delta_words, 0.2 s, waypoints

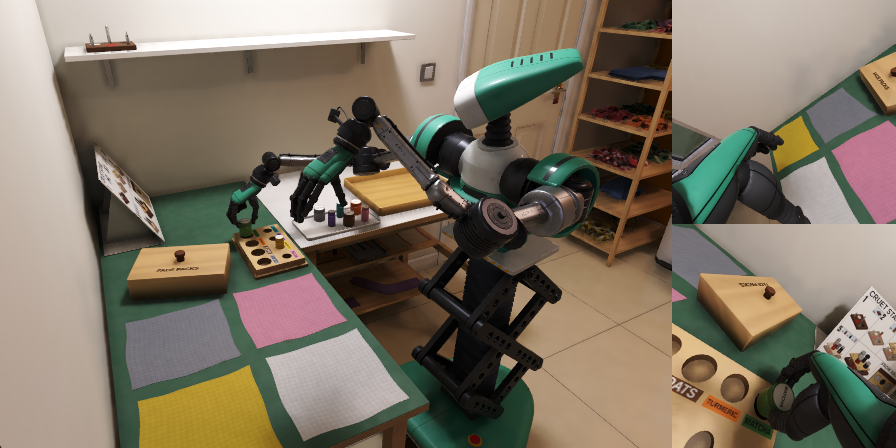R -305 728 1390, -2 100 0, -92 -1 -40, 35, tips 15 22 124, 24 72 125, 6 73 125, -10 42 56, -22 42 51. L -35 439 905, 0 100 0, 86 0 50, 96, tips 15 12 123, 21 -106 124, 4 -106 125, -13 -107 122, -28 -104 102. Base. Camera 815, 0 47 88, 100 0 0

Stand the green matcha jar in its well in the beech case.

R right 1 down 1 close 15t501515497i499493498m500493498r500500501l500500500 L right 0
